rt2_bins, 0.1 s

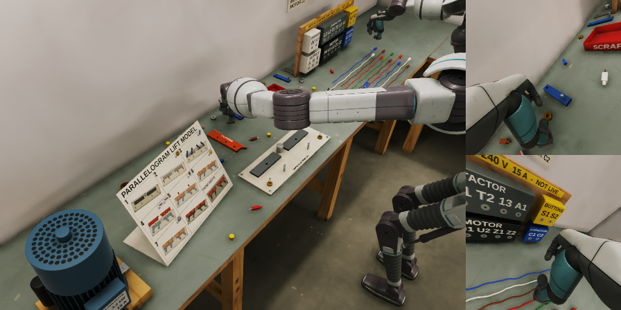R 658 -746 152, 0 1 -100, 77 -64 0, 23, tips 25 28 133, 25 89 135, 8 54 93. L 914 253 27, 0 0 -100, -85 52 0, 19, tips 24 -31 133, 25 -86 135, 9 -54 92. Base. Camera -5 1363 1085, 47 -58 -67, -78 -63 0

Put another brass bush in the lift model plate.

0 128 128 128 128 128 128 206 128 128 128 128 128 128 128 128 128 128 128 125 128 128 128 215 128 128 128 128 128 128 128 128 128 128 128 128
